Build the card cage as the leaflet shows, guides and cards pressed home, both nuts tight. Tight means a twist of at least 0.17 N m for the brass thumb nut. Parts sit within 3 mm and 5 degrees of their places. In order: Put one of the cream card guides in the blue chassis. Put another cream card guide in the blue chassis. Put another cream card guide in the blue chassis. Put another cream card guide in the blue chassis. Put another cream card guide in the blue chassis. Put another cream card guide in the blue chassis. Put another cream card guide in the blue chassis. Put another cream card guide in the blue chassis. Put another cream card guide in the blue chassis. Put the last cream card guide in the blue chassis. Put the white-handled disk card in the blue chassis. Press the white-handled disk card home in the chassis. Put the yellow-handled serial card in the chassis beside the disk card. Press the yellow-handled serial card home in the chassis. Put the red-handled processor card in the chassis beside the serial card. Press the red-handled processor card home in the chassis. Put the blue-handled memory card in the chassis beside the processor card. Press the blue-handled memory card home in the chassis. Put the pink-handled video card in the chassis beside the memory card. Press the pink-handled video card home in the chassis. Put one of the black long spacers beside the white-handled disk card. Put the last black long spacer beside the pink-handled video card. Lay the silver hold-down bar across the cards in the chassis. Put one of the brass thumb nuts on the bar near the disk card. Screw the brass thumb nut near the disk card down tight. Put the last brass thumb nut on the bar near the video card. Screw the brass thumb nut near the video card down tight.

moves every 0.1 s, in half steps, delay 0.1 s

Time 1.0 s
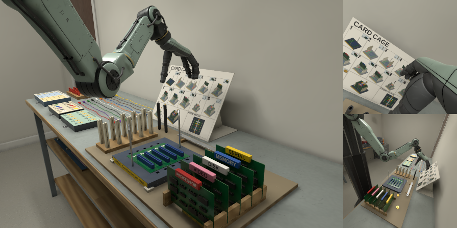C518 R505548515500600500586500551115t519487648i527625649m505626650r484626645e448531427

hold
B496500500
B486500500
B472500500
B461500500
B453500501
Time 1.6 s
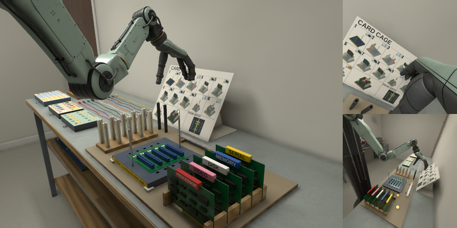C518 R498548511499600500586501551115t519487648i527625649m505626650r484626645e443531424

B450500501
B451500501
B457500500
B466500500
B477500500
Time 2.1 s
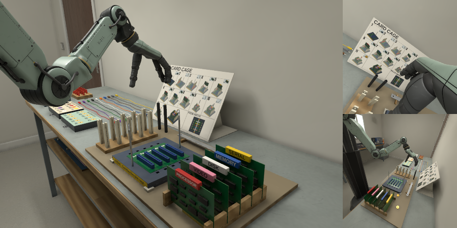C518 R475547498500600500586500551115t519487648i527625649m505626650r484626645e420531411

hold
hold
hold
hold
hold
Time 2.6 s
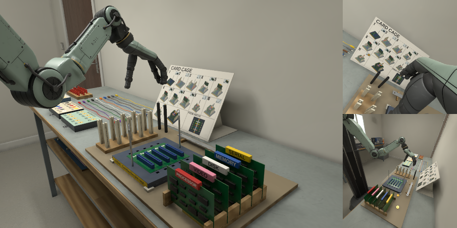C518 R472548496500600500586500551115t519487648i527625649m505626650r484626645e416531408

hold
Rm500499500
Ri497500500m500482500r500490501
Ri495500500m500452485r500456495
Ri493500499m502436458r502427464
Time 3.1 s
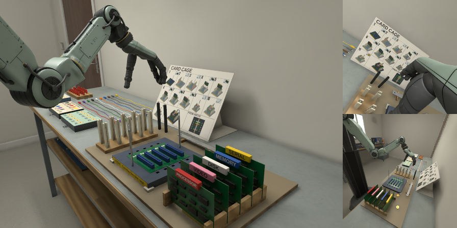C518 R472548496500600500586500551113t519487648i526625649m505614650r484619646e416531408

Rm503450444r503438441
Rm503477458r503470447
Rr501494472
Rm500499494r500500489
Rr500501494
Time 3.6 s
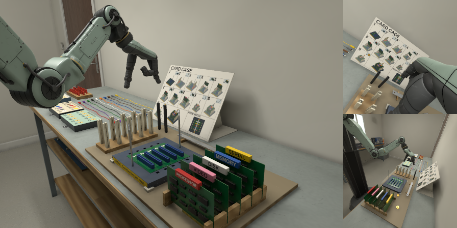C518 R472548496500600500586500551081t520487647i520621650m508553591r486547583e416531408

R500502500501494498500t500503501i500497500
R499506502501486496500t500507501i500494500
R500510503501480496500t500510501i500492500
R500510503501476496500t500510500i500493499
R500512503500476493500t500510500i500493499
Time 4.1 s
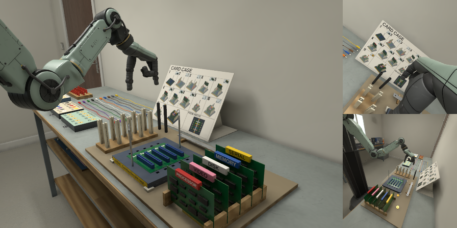C518 R472549496503600501579497561067t520496649i520612650m508553590r487549580e415533406

R500512503500476493500t500510500i500492500
R500510503502478494500t500511500i500491500
R500510503502478494500t500511500i500490500
R500512503501476496500t500511500i500489500
R500512503501476496500t500510500i500489500
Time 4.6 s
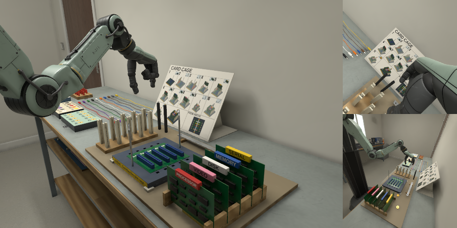C518 R472552497509600502563493577044t520512649i520598650m508553590r487549580e415535402

R500512503502476494500t500510500i500489500
R500510503502476494500t500509500i500489500
R500510503502478494500t500510500i501489500
R500512503501478496500t500510500i500495500
R500512503501476496500t500510500i500495500
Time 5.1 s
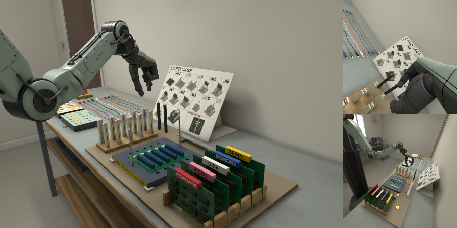C518 R472556498514599506543489589021t520527649i521581650m508553590r487549580e416536399

R500510503502476494500t501510498i502487497m500500499r500500499
R500512503502478494500t500499500i500498500m500499500r500499500
R500512503499478494500t499500500i500501500m500500501
R500510503501476496500t501511497i501492497m500500499r500500499
R500510503502476494500t502527491i504475490m500500496r500500497
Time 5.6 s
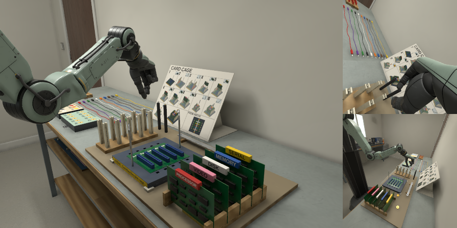C518 R473559500517598509521487597011t519534648i521576650m508552590r487548579e417537397

R502512501502476494500t500500501i499501500m500499500r500500501
R500512503502476494500t499489503i498513504m500500502r500500502
R500510503501478496500
R500510503499478494500
R500512503500476493500
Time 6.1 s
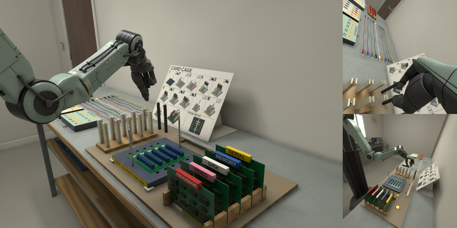C518 R473562501520597515496486599009t520536648i521576650m508553590r487548580e420537396

R500512503502476494500
R502512501501476496500
R502510501501476496500
R502512501501478496500
R500512503499478494500
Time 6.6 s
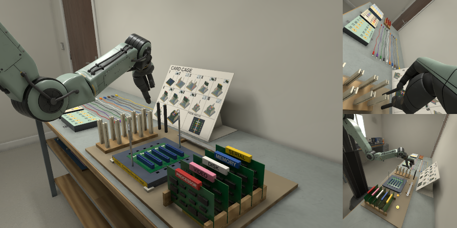C518 R473565501522595520474485596010t520535648i521576650m508553590r486548580e422536396

R500510503500476493500
R500510503502476494500
R502512501501478496500
R503512502501478496500
R502510504501476496500
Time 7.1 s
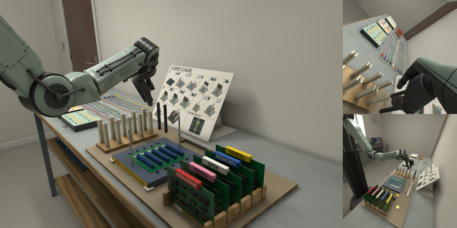C518 R474568503522594527451487586010t520535648i521576650m508553590r486548580e426533399

R500510503499478494500
R500508500501484496500
R500502500501492498500
hold
hold
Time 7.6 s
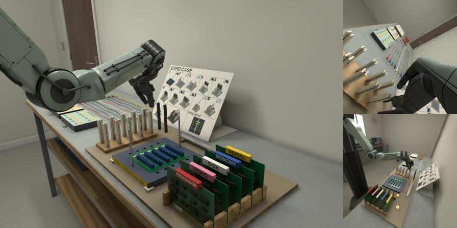C518 R474570503521593530440488579010t520535648i521576650m508553590r486548580e428531400

hold
R503518500
R506536502
R504540501
R503534500
R500532500
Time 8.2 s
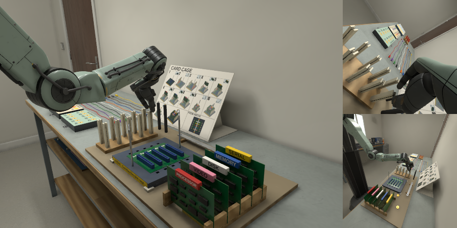C518 R474576503521593529440488579010t520535648i521576650m508553590r486548580e429531400

R498528499
R498516499
R500506500
hold
hold
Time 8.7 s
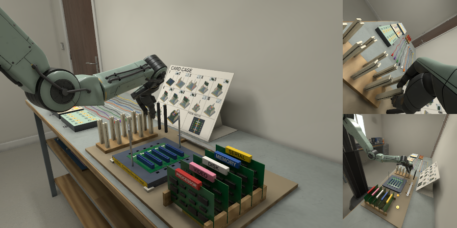C518 R474582503521593530440488579010t520535648i521576650m508553590r486548580e428531400

R500498500t500501501
R500496500t500504501i500497501
hold
Rt499506500i500496500
Rt500506500i501494500
Rt500506500i501494500
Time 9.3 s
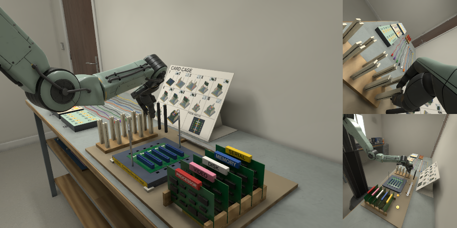C518 R474582503521593530440488579004t520540649i521573650m508553590r486548580e428531400

Rt500502499i500498499
Rt501505498i501495498m500500498r500500498
Rt501507497i501494497m500499496r500500496
Rt501508498i501493498
Rm500500496r500500496
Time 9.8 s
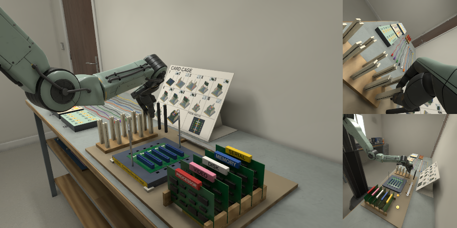C518 R474582503521593530440488579000t520542649i522571650m508552588r486548578e428531400

R500496500m500500496r500500497
R500480500m500500496r500500497
R501462496m500500496r500501497
R507460470
R516470442m500500497r500501497
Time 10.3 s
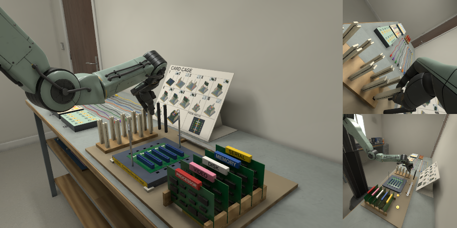C518 R475577503521593530440488579000t520543649i521571650m508552582r487549573e428531400

R522484421
R524496411m500501498r500501498
R524502411
R525504416
R519508434
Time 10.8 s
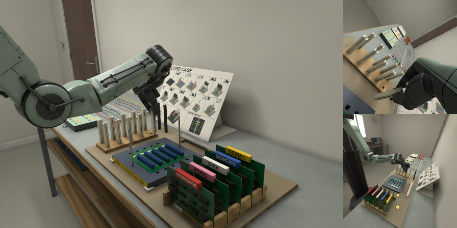C518 R480573482522593530440488579000t520543649i521571650m508553578r486550569e427537388

R512512454497502500500
R507508478
hold
R500500500
hold
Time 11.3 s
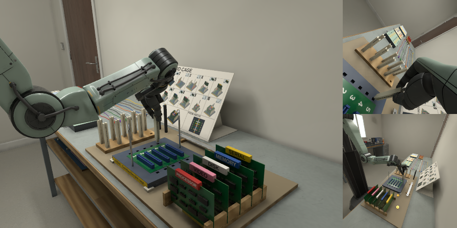C518 R483575472522593529441489580001t520543649i521571650m508553578r486550569e425539382

hold
R500504500498500499500
R502506501497500498500
R502508501
R500512500
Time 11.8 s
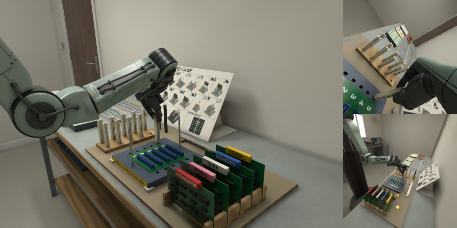C518 R483576472523593528441491580001t520543649i521571650m508553578r486550569e426539383

R500522500
R500530500
R500536500
R500534500
R500522500
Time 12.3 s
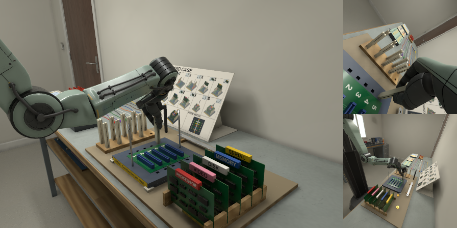C518 R483583472522593528441490580000t519543649i521571650m508553578r486550569e425539382

hold
hold
hold
R502514501
R500524500
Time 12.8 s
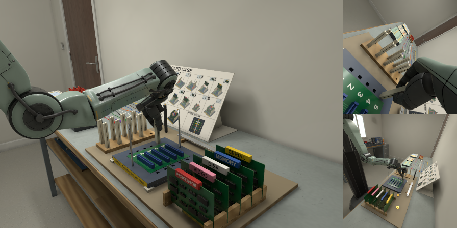C518 R483584472523593528441490580001t519543649i521571650m508554578r486550569e425540382

R500528500
R501534498
R501532498
R500526500
hold
hold
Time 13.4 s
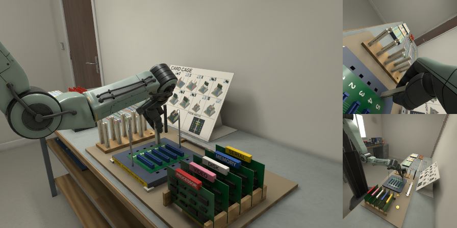C518 R483586472523593529441490580001t519542649i521570650m508554576r486550569e425540382

R500502500t501506499i501496499m500499501
R500478500t500502500i500498500m500500501
R502450501t500499500i500500499
R500428500501500498500i500500499m500501499
R496424502t500499500i500501500
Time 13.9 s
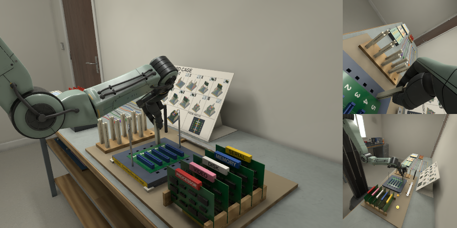C518 R484577472523593528441491580003t519540649i521572650m508554577r486550569e425539383

R488432513i500501500
R470462540t500496499i499503500m500500502r500499503
R451494566500500503500t500494499i499506500m500496505r500499506
R442508577t500495499i499505500m500499505r500499507
R441514576502498501500m500499508r500499506
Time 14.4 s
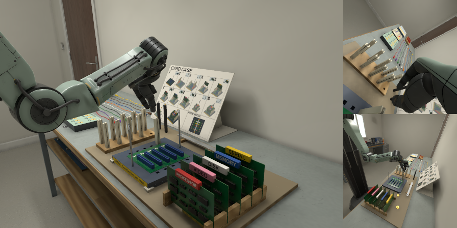C518 R474569484522594528441490580010t519535648i521577650m508552581r487549575e424538388

R448524563r500499504
R458534549m500500506r500500503
R478538529
R494540508503500500500m500500503r500500501
R500538500
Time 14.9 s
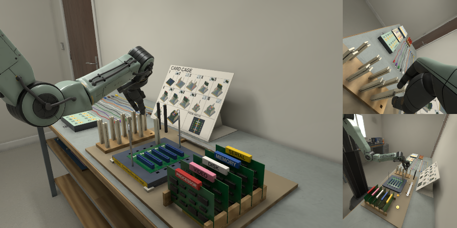C518 R465577496522593528440490580011t519535648i520578650m508552588r487549579e420538392

R500532497
R498518499
R500508500
hold
hold
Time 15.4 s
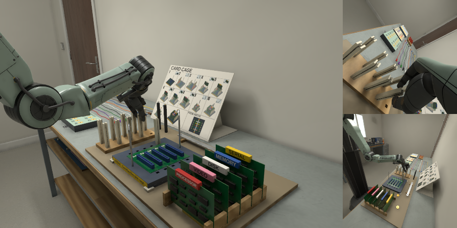C518 R465582496522593529440489580011t519535648i520578650m508552589r487548580e420538392

Rt500501500i500499500
Rt500504500i500496500
hold
Rt500504500i500496500
Rt500503500i500496500
Rt500503500i500496500
Rt500503500i500495500
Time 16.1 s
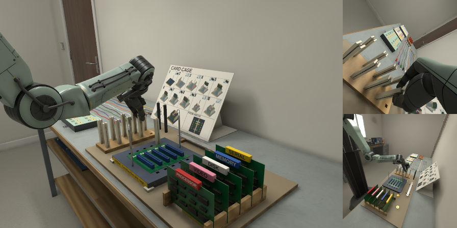C518 R465582496522593529440489580004t519539648i521573650m508552590r487548580e420538392

Rt500501500i500499500
Rt501502499i501497499m500500499r500500499
Rt501505499i501494498m500500496r500500496
R500496500
R500478500t501506498m500500496r500500496
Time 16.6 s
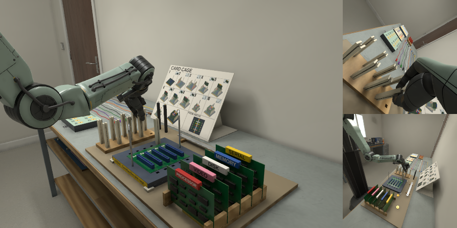C518 R465582496522593529440489580002t519540648i522570650m508552588r487548578e420538392

R502460494m500500496r500500497
R513458470i501494498m500500496r500500497
R525466444t500506499m500500496r500501497
R534476425
R538484416m500500497r500501497
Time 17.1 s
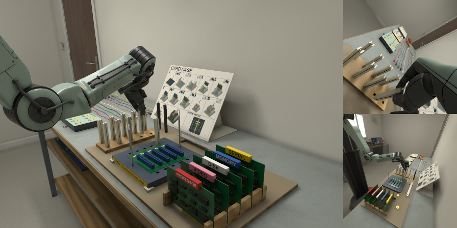C518 R468572487522593529440489580001t519541648i522569650m508553581r487549572e420540387

R540490413
R537498420
R525516444t501507498m500501499r500501499
R513530470
R506524489
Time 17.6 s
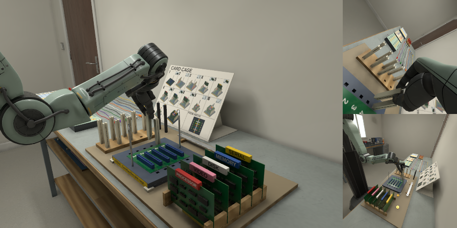C518 R477573468522593530440489579001t519541648i522569650m509553578r487550569e420542378

hold
hold
hold
R500502500498504499500
R499504502495508496500
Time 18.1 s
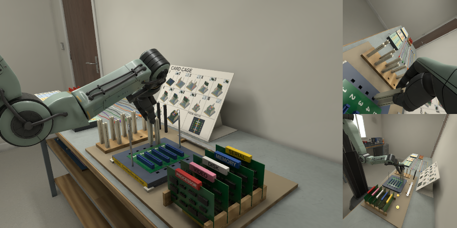C518 R477575467522593529441489580001t519541648i522570650m509554578r487551569e420542378

R499508502
R499510502
R500522500
R500532500
R498536499
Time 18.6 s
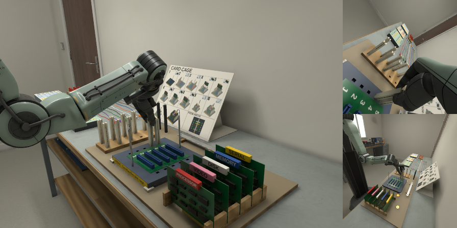C518 R477579467524593526443492582001t519541648i522570650m509554578r487551569e419543378

R498534499
R500522500
hold
R500506500500502500500t502506499
hold
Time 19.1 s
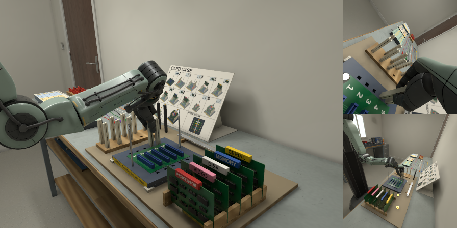C518 R477584467524593527443491582001t519541648i522570650m509554578r487551569e418543377

hold
R500514500
R500524500
R500530500
R500534500t502507498i500496499
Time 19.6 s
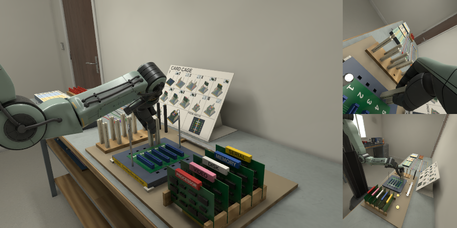C518 R477585467525593527444491582002t519541649i522569650m509554576r487551569e417543377

R500532500t501506498i501495499
R502524501
hold
hold
R501500498t500505499i500496499m500499502
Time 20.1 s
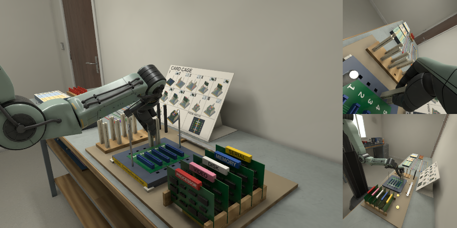C518 R477586468525593527444491582003t519540649i522568650m509555575r487551569e417543377

R501476498t500502500i500499500m500500501
R502450501t500499500i500499500
R500428500i500500499m500501499
R493426502t500499500
R486432512500498500500t500499500i500501500
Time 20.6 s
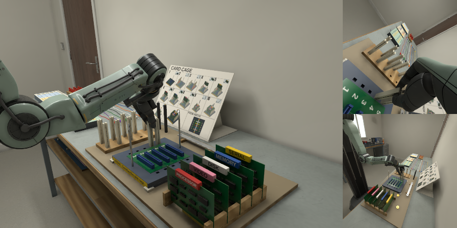C518 R477577467525593526444492582005t519538649i522570650m509555576r487551569e418543378

R466462535t500497500i499505501m500500502r500499503
R442492557502498501500t500496500i499507501m500496505r500499506
R428508566503496502500i499506500m500499505r500499507
R429512562503496502500t501499500m499499508r500499506
R439524554503496502500r500499504
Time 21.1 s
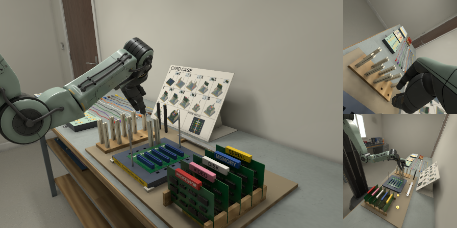C518 R464569480523593528442490581011t519535649i521576650m509553581r487549576e415542383

R451534546m499500506r500499503
R474540525502498501500m500499504
R492540507m500500503
R498538499
R500534497
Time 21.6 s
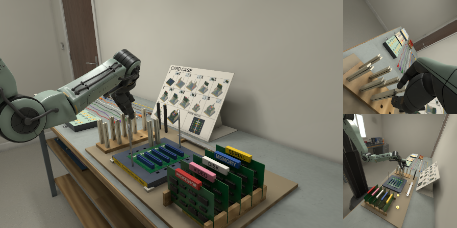C518 R455577488522593529440489580010t520535649i521577650m508552589r487548579e413543384

R501520498
hold
R500500500
hold
Rt500502500i500498500
Rt500506500i501495500
